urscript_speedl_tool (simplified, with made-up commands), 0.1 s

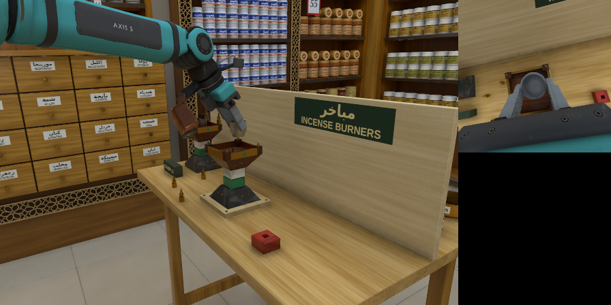R 14 167 866, 45 85 27, 53 -1 -85, 43. Camera 395, -1 27 96, 100 3 0

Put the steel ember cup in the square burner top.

speedl(in_tool([-0.034, -0.017, 0.045, 0.00, 0.00, 0.00]), a=5)
rq_move(179)
